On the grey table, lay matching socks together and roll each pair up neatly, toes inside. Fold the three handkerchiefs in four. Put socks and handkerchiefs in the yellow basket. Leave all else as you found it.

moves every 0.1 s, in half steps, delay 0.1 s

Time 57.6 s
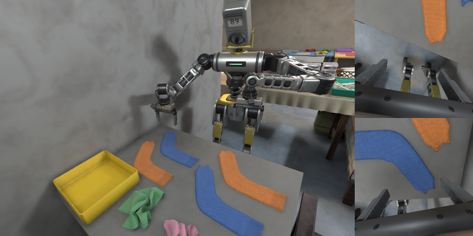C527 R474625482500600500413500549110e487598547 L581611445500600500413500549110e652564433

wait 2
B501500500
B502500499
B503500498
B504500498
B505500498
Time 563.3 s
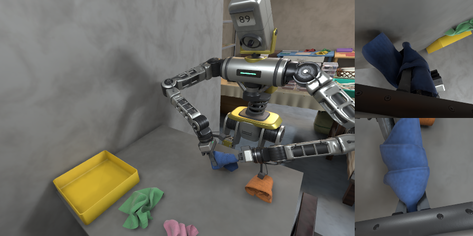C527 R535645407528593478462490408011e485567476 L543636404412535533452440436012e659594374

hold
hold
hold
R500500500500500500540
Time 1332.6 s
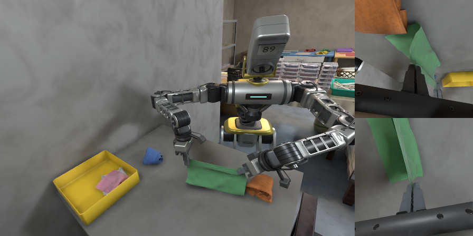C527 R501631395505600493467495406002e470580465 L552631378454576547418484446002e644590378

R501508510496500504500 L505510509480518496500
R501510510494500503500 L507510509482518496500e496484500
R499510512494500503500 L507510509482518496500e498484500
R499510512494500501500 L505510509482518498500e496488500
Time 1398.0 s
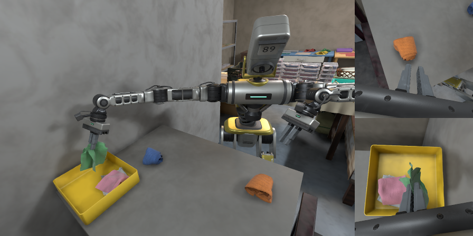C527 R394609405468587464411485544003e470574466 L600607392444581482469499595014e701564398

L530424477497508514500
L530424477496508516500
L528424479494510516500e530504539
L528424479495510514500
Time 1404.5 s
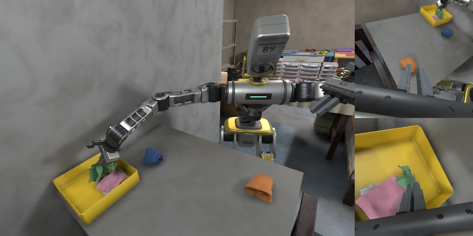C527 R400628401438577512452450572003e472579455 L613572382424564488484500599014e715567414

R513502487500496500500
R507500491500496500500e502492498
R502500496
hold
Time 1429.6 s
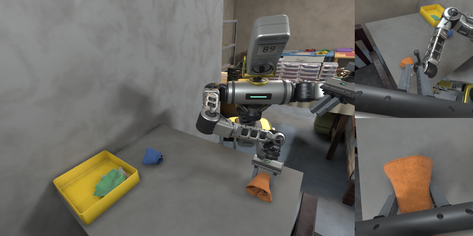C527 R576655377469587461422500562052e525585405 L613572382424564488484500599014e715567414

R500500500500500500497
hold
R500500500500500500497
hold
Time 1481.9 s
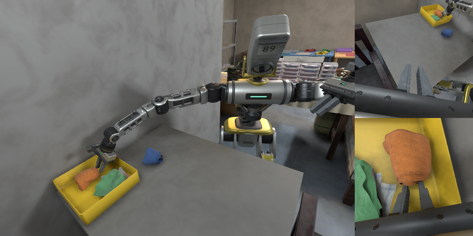C527 R386651416450586488426466559020e471586463 L613572382424564488484500599014e715568414

R491498491494496503500
R491498489496498504500
R493498489496498504500
R491498491495498506500
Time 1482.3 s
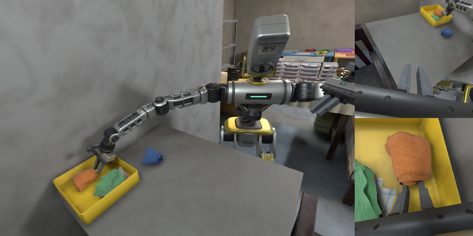C527 R384650414448583482426466558020e471587462 L613572382424564488484500599014e715568414

R491498493493498505500
R493498491
R494498495498498502500
R498498496
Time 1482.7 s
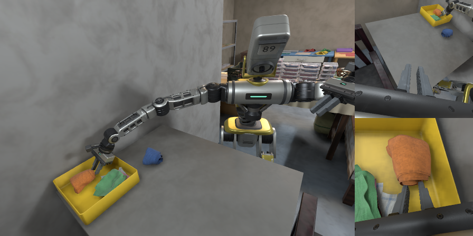C527 R382650412445581479427466559020e471588462 L613572382424564488484500599014e715568414

hold
R500500500
hold
hold
R504500502500500498500
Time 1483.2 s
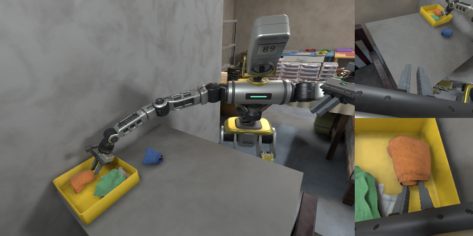C527 R382650412445581478426466558020e471588461 L613572382424564488484500599014e715568414

R509498507500502496500
R515492516501504494500
R520488520501504490500
R522484518501504488500
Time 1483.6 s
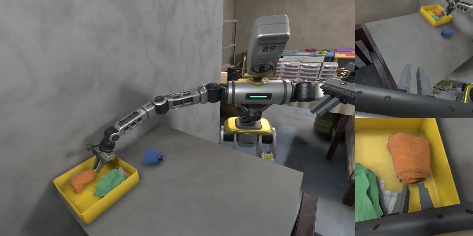C527 R384649414448583479426468560020e471587465 L613572382424564488484500599014e715568414

R521480514499504490500
R519476512497506492500
R519470512497506492500
R517466508497506492500
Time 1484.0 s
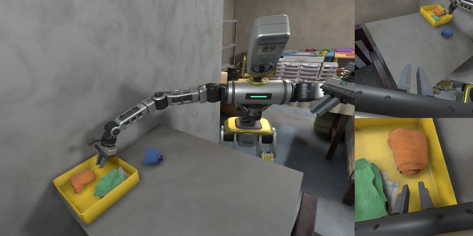C527 R389644417453586480426474563020e469583472 L613572382424564488484500599014e715568414

R516462506497506492500
R514460503497506492500
R512456501497506492500
R510464499499504494500
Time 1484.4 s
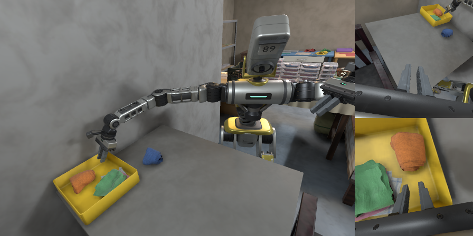C527 R392636418458588480428480567020e469581476 L613572382424564488484500599014e715568414

R506474499498502496500
R502488498
R500496500
hold
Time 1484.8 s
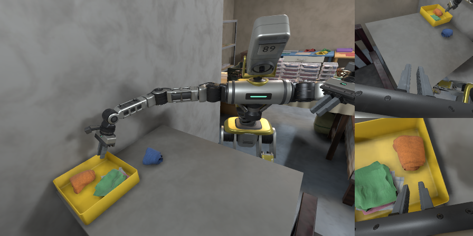C527 R393631418460589480428483568020e469580477 L613572382424564488484500599014e715568414

hold
R504498500500498500540
R510494501500492498540
R520486504500484496540
R528480505501478494540
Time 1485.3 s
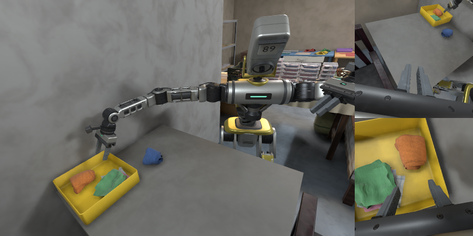C527 R394630418461589479427483566060e469580478 L613572382424564488484500599014e715568414

R532478505501476494533
R532480505503474494500
R532480505503474492500
R532482505501474492500
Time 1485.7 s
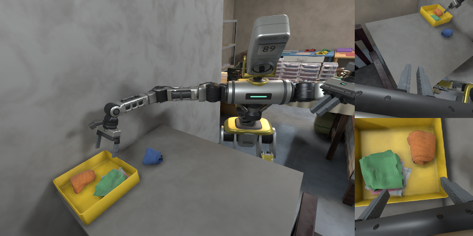C527 R401625419470591473414486550110e470579484 L613572382424564488484500599014e715568414

R532484505501474494500
R531488507501474494500
R529490507501474492500
R527490507501476492500
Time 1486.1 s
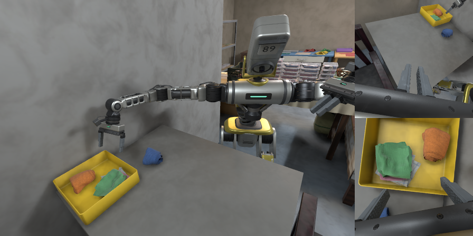C527 R408622421480593469406490532110e470579488 L613572382424564488484500599014e715568414

R530492505503476494500
R529496507503474494500
R527500507503474494500
R527502507502474496500
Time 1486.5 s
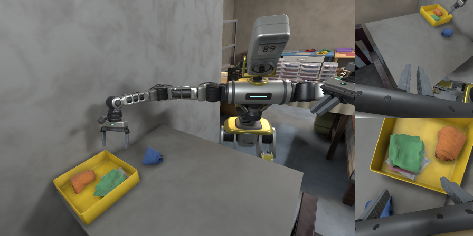C527 R414621422490594467401495514110e470579490 L613572382424564488484500599014e715568414

R527502507504474498500
R527502507504476498500
R527504507504476496500
R527504507504474496500
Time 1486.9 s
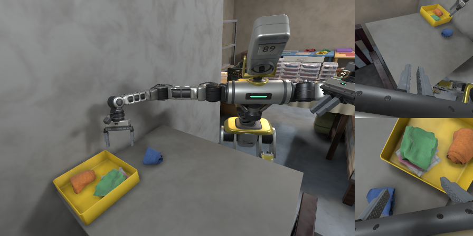C527 R420621423498595469400496495110e471579492 L613572382424564488484500599014e715568414

R527504507504474496500
R525504507504474498500
R525506507504474498500
R525506507504474496500
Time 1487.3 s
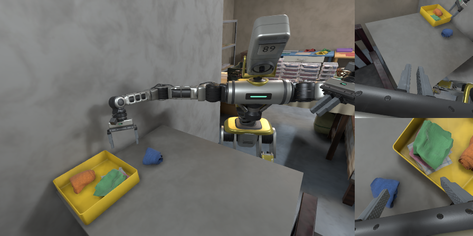C527 R426622425505596472403498475110e471579493 L613572382424564488484500599014e715568414

R525506509504474496500
R525506509504474498500
R525508509504474498500
R525508507502476496500
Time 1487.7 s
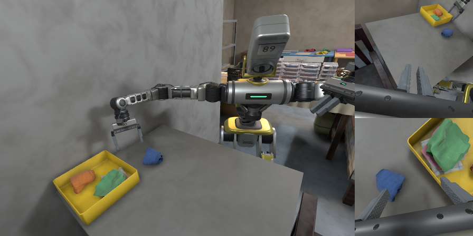C527 R431623427512597477410501457110e471579494 L613572382424564488484500599014e715568414

R525508509504476496500
R525508511504474498500
R523510508504474498500
R523510510504474496500
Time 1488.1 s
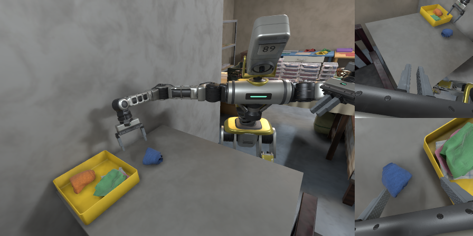C527 R437625428518597482420504440110e471579495 L613572382424564488484500599014e715568414

R525510511504474496500
R525508511504474498500
R523510510502474500500
R523514510502474500500
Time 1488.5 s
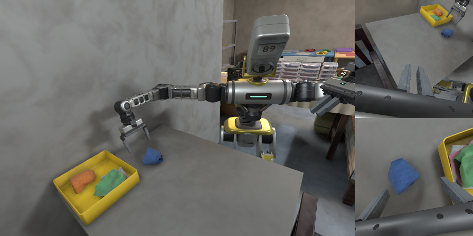C527 R442627431522597489433507426110e471579495 L613572382424564488484500599014e715568414

R523516512504474500500
R523518514504474500500
R523520514502476500500
R523522514502476500500
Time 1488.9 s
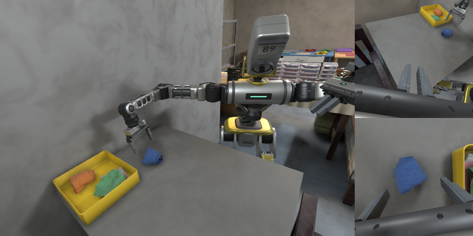C527 R447631433523597496449508415110e472579497 L613572382424564488484500599014e715568414

R523522512504474500500e501506508
R521522512504474500500e501508506
R517516510502480500500
R509510507500488500500
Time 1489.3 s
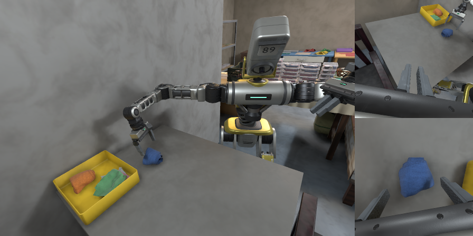C527 R452636436523597502465510407110e472580499 L613572382424564488484500599014e715568414

R504504504
hold
hold
hold
R502506498
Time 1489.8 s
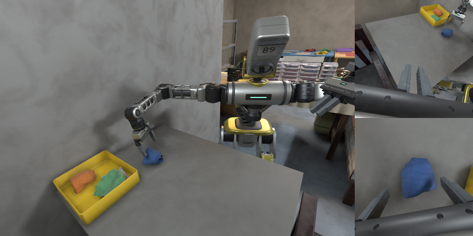C527 R452636437523597503468510406110e473580500 L613572382424564488484500599014e715568414

R502512500
R504520500
R504528500502502500500
R506534499
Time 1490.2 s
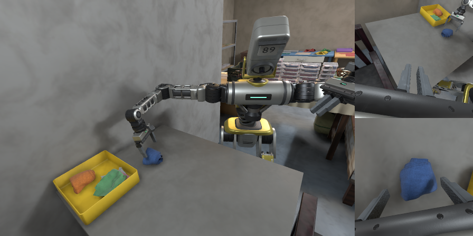C527 R453639437523597503468510406110e473580500 L613572382424564488484500599014e715568414

R506534499500502500500
R506532499
R504532498
R504534496
